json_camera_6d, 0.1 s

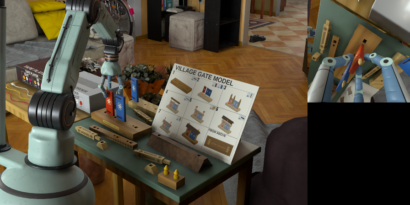R -191 -38 1892, -7 95 31, 74 -16 66, 28, tips 0 -23 147, 18 11 146, -19 11 146. Base. Camera 812, -1 -92 -38
{"arm": {"position": [-0.191, -0.038, 1.892], "rotation": [-0.674, -0.271, 0.687, 0.736, -0.159, 0.659], "gripper": 0.028, "thumb": [0.000, -0.023, 0.147], "index": [0.018, 0.011, 0.146], "middle": [-0.019, 0.011, 0.146]}, "base": [0.000, 0.000, 0.000]}

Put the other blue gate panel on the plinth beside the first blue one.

{"arm": {"position": [-0.191, -0.042, 1.890], "rotation": [-0.674, -0.271, 0.687, 0.736, -0.159, 0.659], "gripper": 0.028, "thumb": [0.000, -0.023, 0.146], "index": [0.018, 0.011, 0.146], "middle": [-0.019, 0.011, 0.146]}, "base": [0.000, 0.000, 0.000]}
